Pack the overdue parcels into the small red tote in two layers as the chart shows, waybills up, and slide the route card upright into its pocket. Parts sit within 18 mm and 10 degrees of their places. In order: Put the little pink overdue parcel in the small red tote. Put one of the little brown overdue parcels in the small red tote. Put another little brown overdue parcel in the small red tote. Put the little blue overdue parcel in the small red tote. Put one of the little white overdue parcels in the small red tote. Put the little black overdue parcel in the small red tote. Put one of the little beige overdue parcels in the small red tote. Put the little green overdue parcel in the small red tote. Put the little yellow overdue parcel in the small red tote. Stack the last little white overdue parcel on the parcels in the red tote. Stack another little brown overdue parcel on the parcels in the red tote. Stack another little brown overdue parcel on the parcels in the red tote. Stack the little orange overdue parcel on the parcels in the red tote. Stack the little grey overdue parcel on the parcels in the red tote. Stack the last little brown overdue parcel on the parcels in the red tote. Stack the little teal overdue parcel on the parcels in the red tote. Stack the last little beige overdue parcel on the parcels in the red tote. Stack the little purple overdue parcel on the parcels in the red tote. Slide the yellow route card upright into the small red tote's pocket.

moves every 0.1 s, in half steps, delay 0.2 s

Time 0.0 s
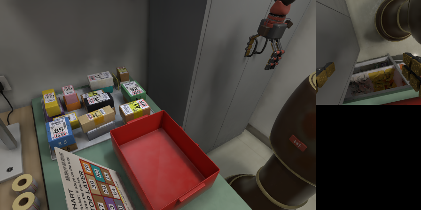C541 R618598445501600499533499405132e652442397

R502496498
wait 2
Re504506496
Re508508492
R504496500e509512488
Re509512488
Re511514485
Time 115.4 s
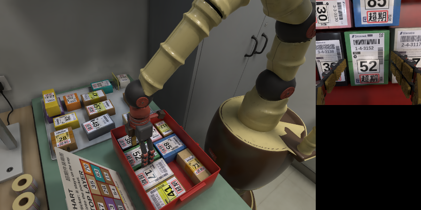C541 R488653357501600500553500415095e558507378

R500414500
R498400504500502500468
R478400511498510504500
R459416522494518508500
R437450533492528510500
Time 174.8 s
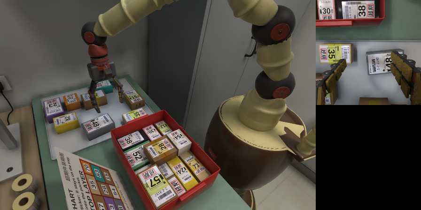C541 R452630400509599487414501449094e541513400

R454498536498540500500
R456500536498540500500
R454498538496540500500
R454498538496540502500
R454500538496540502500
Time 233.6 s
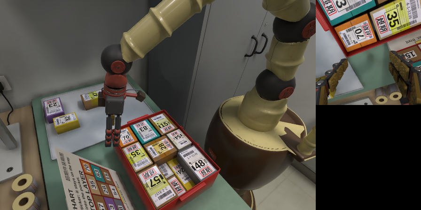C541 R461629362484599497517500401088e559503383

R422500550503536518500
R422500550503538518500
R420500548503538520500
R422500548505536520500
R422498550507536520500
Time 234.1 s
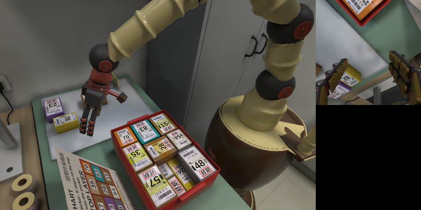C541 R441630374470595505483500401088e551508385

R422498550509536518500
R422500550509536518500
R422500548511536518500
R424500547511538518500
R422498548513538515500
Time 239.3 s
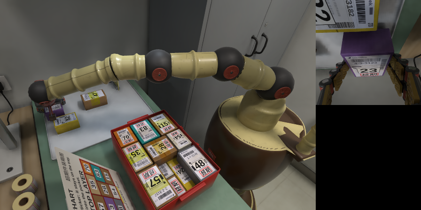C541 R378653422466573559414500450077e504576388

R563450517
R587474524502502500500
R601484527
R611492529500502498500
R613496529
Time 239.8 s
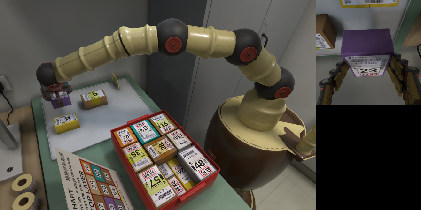C541 R391638426465573559414500450077e513553390

R613496529
R614496531
R614496531
R612494531
R612496531
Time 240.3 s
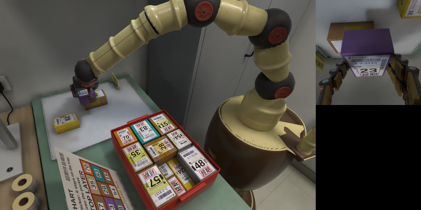C541 R419638434465573559414500449077e531531394

R614496531
R614496531
R612494531
R603502529
R587516524
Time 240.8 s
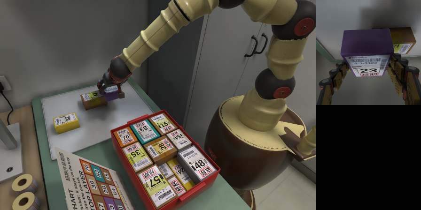C541 R448638442465573559414500449077e549519397

R559536517
R528556509
R508566502
R502566498500502500500
R502552498
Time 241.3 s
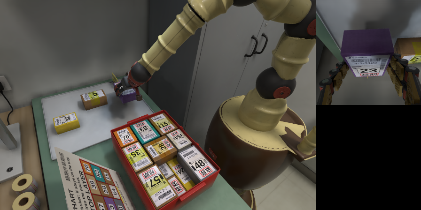C541 R464647447467573559413501450077e558518399

R504538498
R504522498500498500514
R504510498500500500511
hold
hold
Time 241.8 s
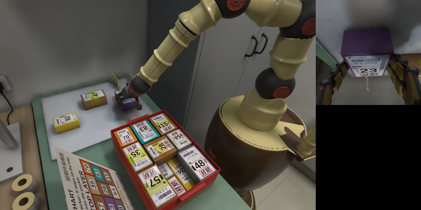C541 R464659447467573559413501451077e553526400

hold
hold
R502496500
hold
hold
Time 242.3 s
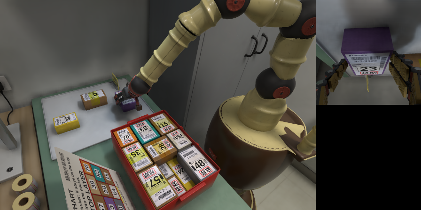C541 R463659447467573560413501451088e552526400

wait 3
R500498500
hold
hold
R502496498
hold
R504494496
R509480488498498498500
R513464479494500496500
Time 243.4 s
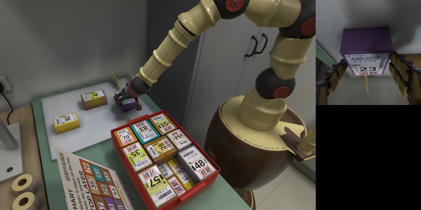C541 R463659447467573560413501451088e552527400

R511460485484500491500
R504470498473500485500
R496476510467500481500
R493478514465502480500
R493478514463502480500
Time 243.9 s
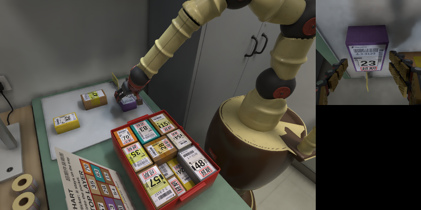C541 R465653444471581551413501450088e554519401

R495478514463500480500
R497478512463500480500
R497476512463500480500
R496478510467500481500
R496482508471500483500
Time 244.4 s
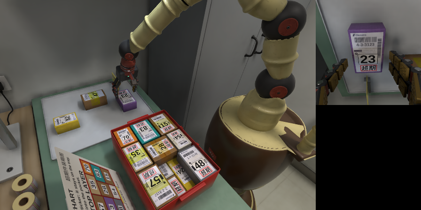C541 R463648447487596524413501451088e548512411

R498486506477500487500
R500488504484500493500
R502492502492500496500
hold
R502496498
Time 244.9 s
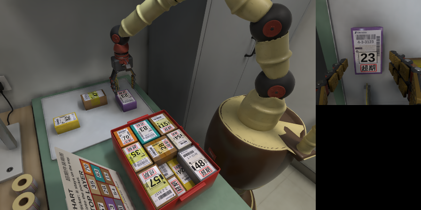C541 R461644449500600502413501451088e544515419

hold
R502500500
R504512498500502500500
R506528496
R508540494500502500500
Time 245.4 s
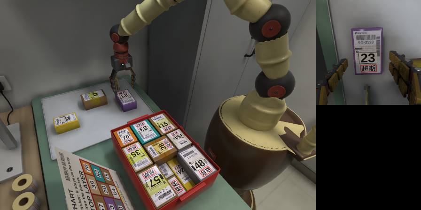C541 R461645449501600500413501451088e543515420

R506542496500502500483
R506536498
R502526500500500502500
hold
R502500498
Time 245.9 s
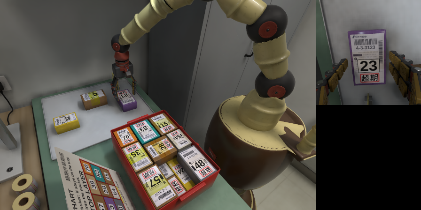C541 R462655449501600500412501452088e540519421

hold
hold
hold
hold
R502496500500500500493
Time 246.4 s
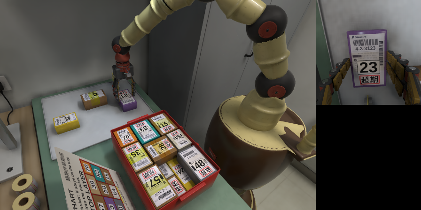C541 R462656449501600500412501452077e539520421

R502496500500500500504
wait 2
R504472498
R504446498
R502410500
R504390498
R502378496
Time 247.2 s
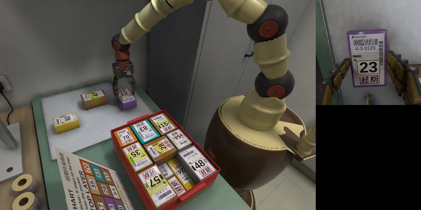C541 R462651449500600500412500452077e541518420

R507384486
R520404459
R535430430
R548460408
R553484397498498500500
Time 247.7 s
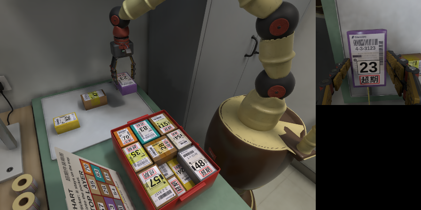C541 R464625445500600500412500452077e552506415

R555498393
R553500395498498498500
R553498395
R553500395
R555500393
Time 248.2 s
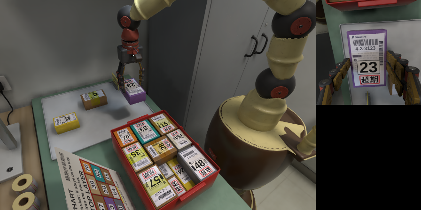C541 R476621420500600501413500451077e565497404

R555498393498498500500
R553498393
R553500395
R555500395498498498500
R553500393
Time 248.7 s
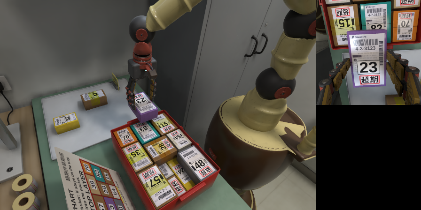C541 R489621394500600501413500450077e577493394

R553500393
R553500395
R555500397
R553498395496498500500
R553498395
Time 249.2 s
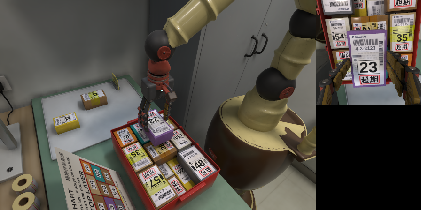C541 R503622367500600501414501449077e585491388

R551500398498498498500
R548500408
R540500420
R531498441
R522498459
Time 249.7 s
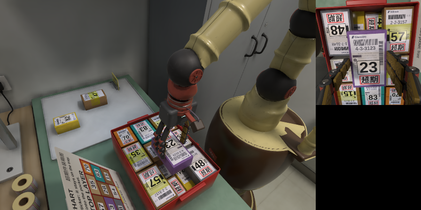C541 R516623341500600502414501448077e589491382

R511498479
hold
R500496502
hold
hold
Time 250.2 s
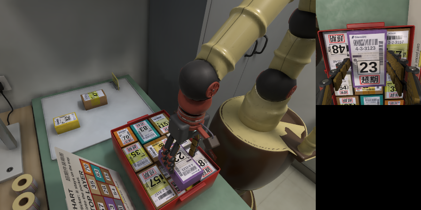C541 R521623331501600501414501448077e590491379

R502496502
hold
R500498504
hold
hold
R502494504
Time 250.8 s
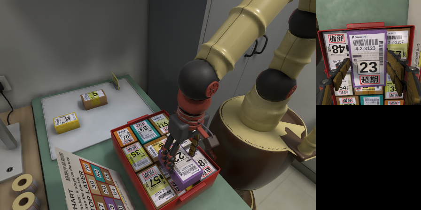C541 R520623331501600500414501448077e590491379

hold
R502500506
R502512510498498500500
R502528510
R502542506
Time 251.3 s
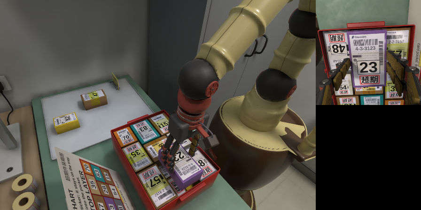C541 R521623332501600500415501448077e590491379

R502550504
R502550502
R502542502
R504532500
R504522500500500502514
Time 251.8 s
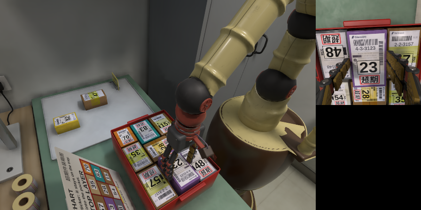C541 R521636332501600500415501448077e585494376

R502510502500500500505
R500500502500500500500
hold
R502494502
hold
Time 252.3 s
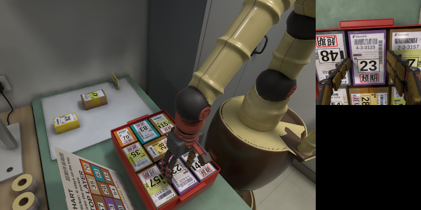C541 R521640332501600500415501447082e582496374

hold
hold
R500472502
R498446508500500500460
R485428533500500500460
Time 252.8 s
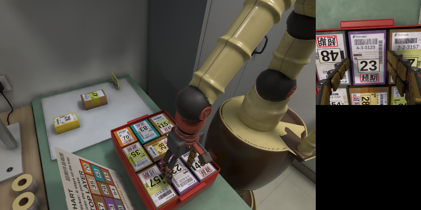C541 R521640332501600500415501447082e582496374

R473434561500500500460
R458458588
R451484602
R447500608502502500460
R445502609502502502460
